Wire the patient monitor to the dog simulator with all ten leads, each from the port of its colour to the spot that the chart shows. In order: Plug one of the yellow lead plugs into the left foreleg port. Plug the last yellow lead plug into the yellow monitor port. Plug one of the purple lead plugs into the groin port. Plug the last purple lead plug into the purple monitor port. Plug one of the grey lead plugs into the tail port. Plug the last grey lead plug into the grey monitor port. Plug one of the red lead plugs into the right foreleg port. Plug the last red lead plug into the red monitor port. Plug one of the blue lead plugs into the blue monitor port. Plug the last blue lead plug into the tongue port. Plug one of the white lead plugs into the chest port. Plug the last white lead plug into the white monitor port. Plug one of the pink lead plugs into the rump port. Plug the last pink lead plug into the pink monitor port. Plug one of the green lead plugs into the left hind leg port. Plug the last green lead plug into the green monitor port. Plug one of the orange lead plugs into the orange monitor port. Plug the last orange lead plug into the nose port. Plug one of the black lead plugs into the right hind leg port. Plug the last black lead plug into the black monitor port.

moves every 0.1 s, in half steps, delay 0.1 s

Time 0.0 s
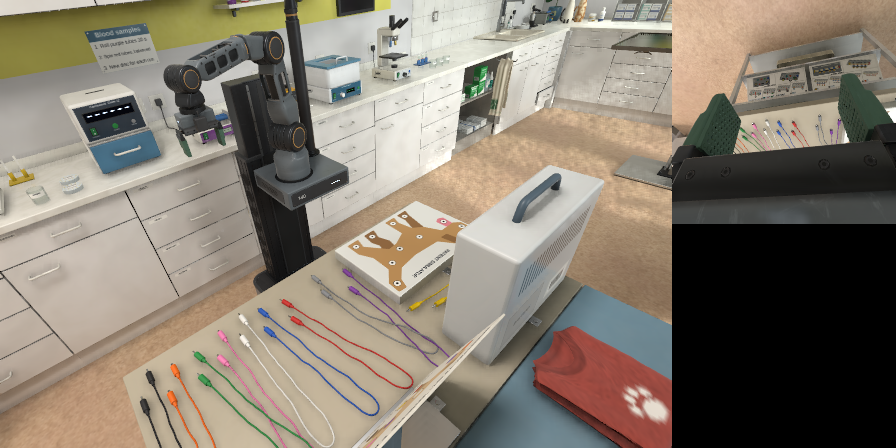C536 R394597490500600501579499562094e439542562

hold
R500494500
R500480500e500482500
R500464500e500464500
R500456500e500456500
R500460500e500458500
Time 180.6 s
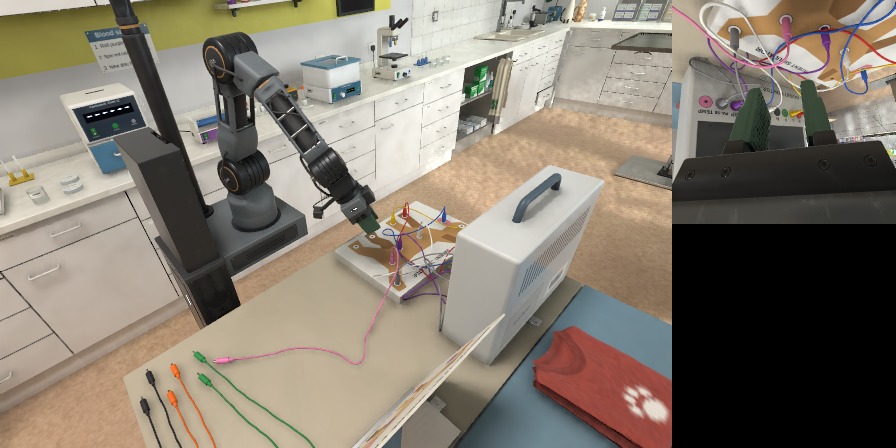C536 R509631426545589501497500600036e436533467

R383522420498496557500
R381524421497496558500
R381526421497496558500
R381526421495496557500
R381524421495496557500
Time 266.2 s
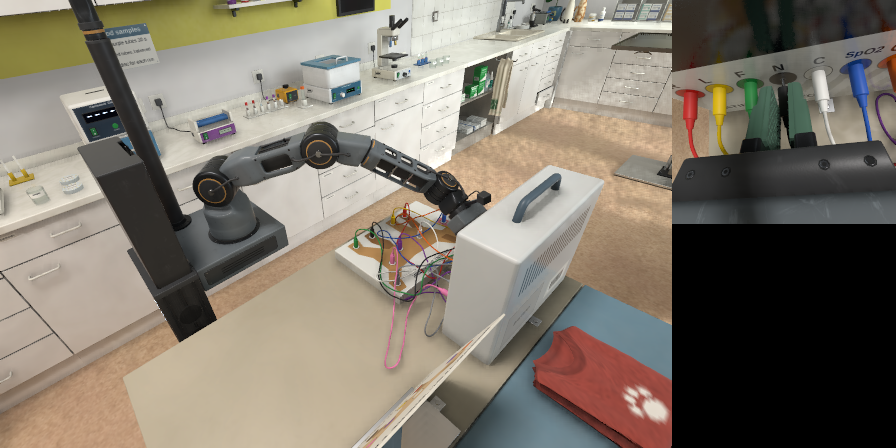C536 R587648418554553435423500436012e483586457

R514502483
R514502483
R512502481
R508502489
R503500494
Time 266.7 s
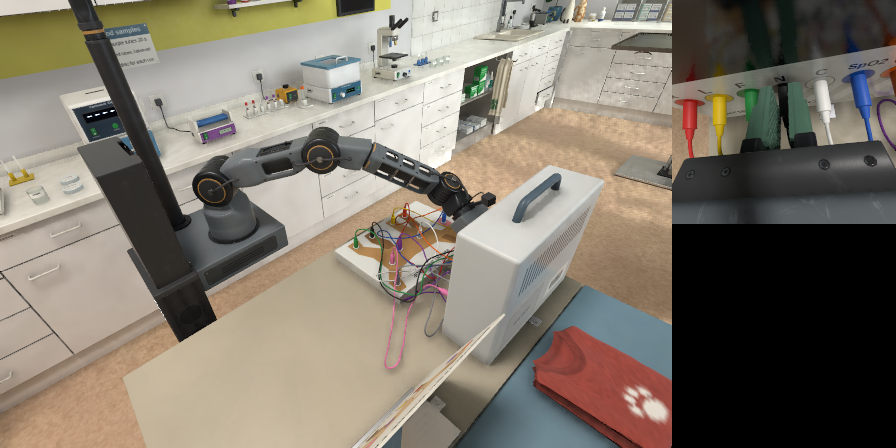C536 R588648416554554435423500436012e484589456

R499500499
R497500500
R497500500
R497500500
R497500500
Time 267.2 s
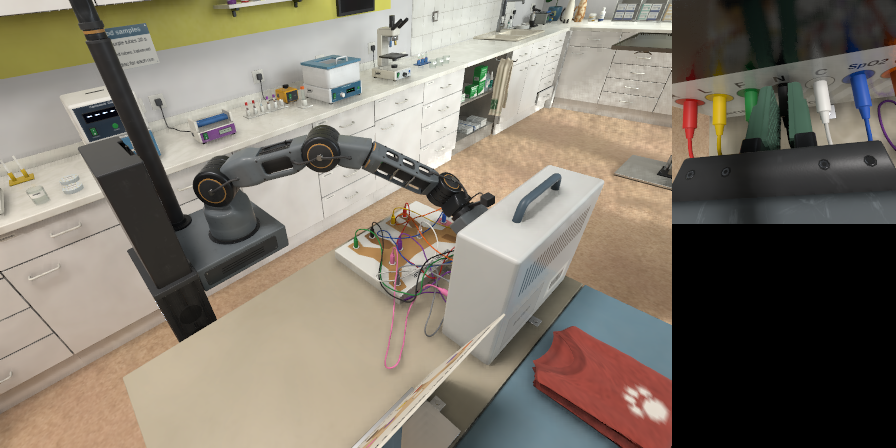C536 R588648416555553435423500436012e483588456

R497500500499502501511
R499500499
R501500496500500500515
hold
hold
hold
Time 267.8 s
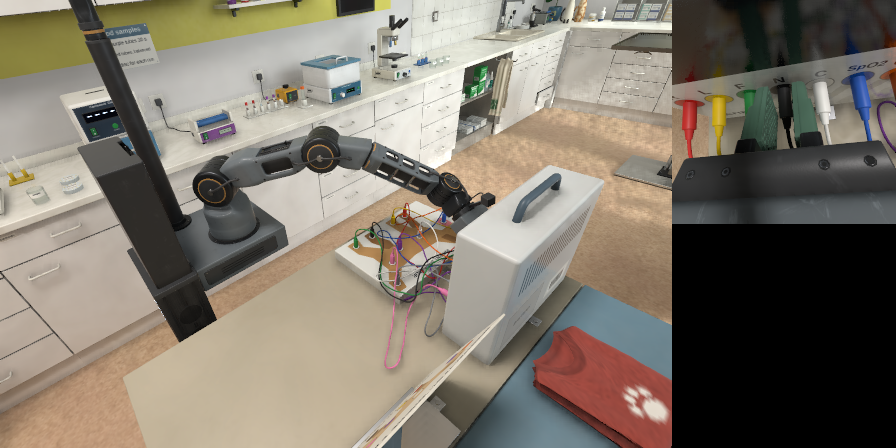C536 R588648416554553435423500436022e483589456

R497494503
R490470513
R479440524500500500540
R466416529501502501540
R452410523503506503540
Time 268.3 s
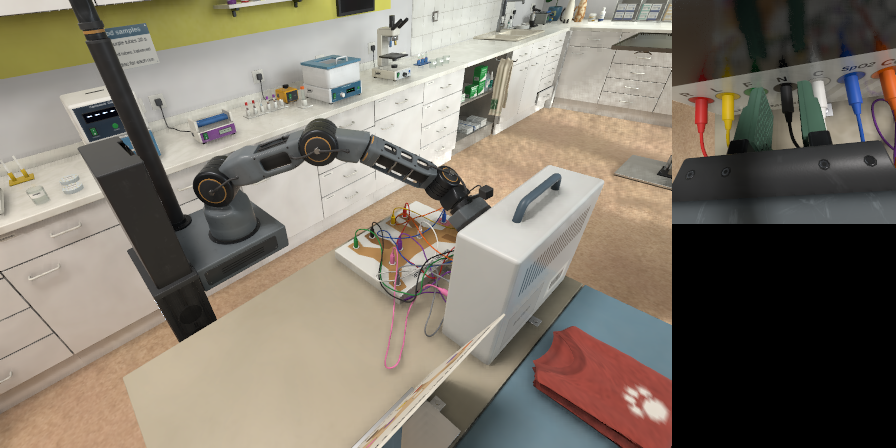C536 R586642418555553435423500436027e481582458

R421432498511516508540
R388458475519528512540
R371474458521534515540
R369482457524534515540
R369486457526534514537
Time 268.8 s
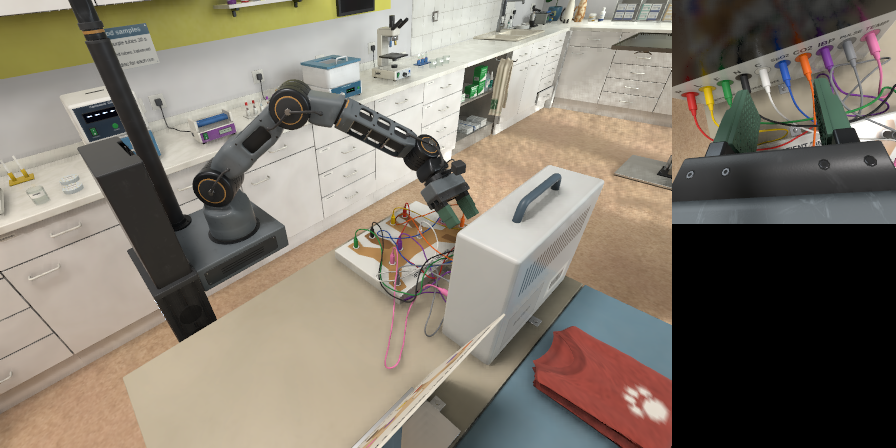C536 R562625416538564434413501451057e467557458

R366484457526534511500
R368484458527534510500
R372484459527534510500
R385486463524532507500
R408488472520524505500
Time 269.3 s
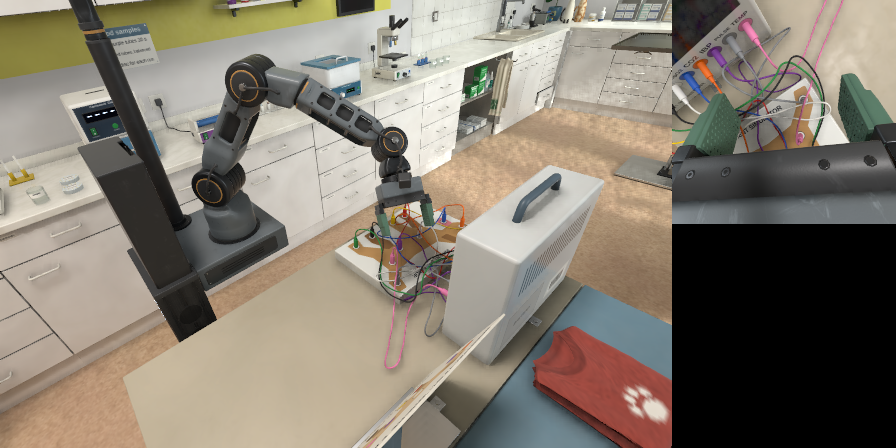C536 R527621405512582444402501480094e447542453

R446494484510514504500
hold
R499502499501502501500
hold
hold
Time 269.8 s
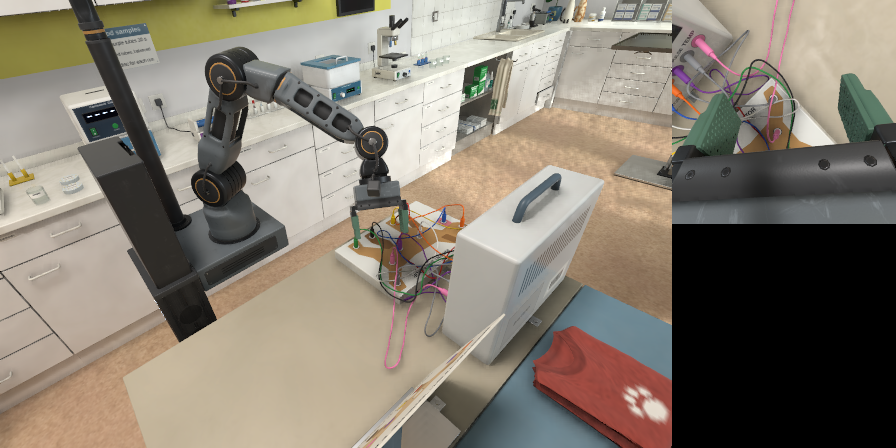C536 R514619401504587450400500491094e440539452

hold
hold
hold
hold
hold
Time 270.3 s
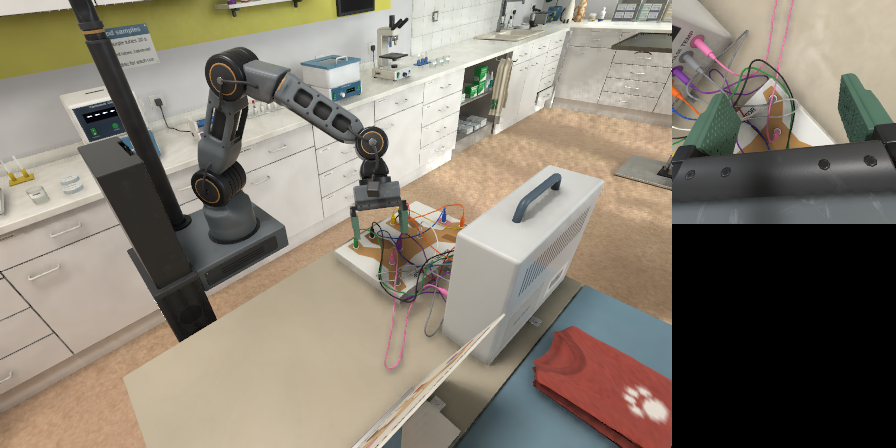C536 R514619401504587450400500492094e440539452

hold
hold
hold
hold
hold
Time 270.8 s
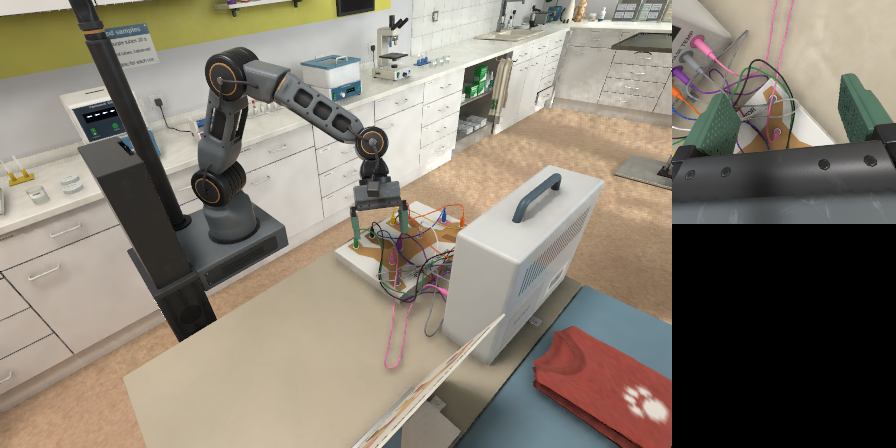C536 R514619401504587450400500492094e440539452

done
